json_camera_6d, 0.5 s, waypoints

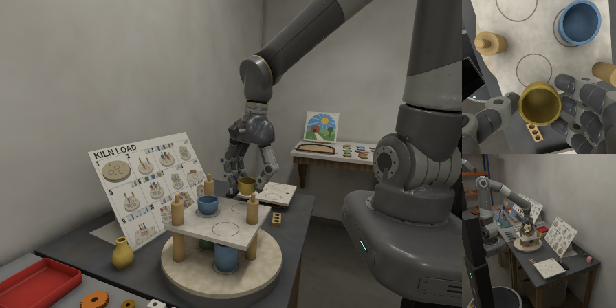R 45 70 690, -10 97 22, -78 -21 59, 47, tips 0 -35 176, 30 27 177, 0 35 179, -30 27 177. Base. Camera 441, 2 -97 -24
{"arm": {"position": [0.045, 0.070, 0.690], "rotation": [-0.617, 0.114, -0.779, -0.782, -0.209, 0.588], "gripper": 0.047, "thumb": [0.000, -0.035, 0.176], "index": [0.030, 0.027, 0.177], "middle": [0.000, 0.035, 0.179], "ring": [-0.030, 0.027, 0.177]}, "base": [0.000, 0.000, 0.000]}

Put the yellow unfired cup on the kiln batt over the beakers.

{"arm": {"position": [0.036, 0.094, 0.667], "rotation": [-0.701, 0.083, -0.708, -0.704, -0.232, 0.671], "gripper": 0.032, "thumb": [0.000, -0.028, 0.175], "index": [0.030, 0.027, 0.177], "middle": [0.000, 0.024, 0.177], "ring": [-0.030, 0.026, 0.177]}, "base": [0.000, 0.000, 0.000]}
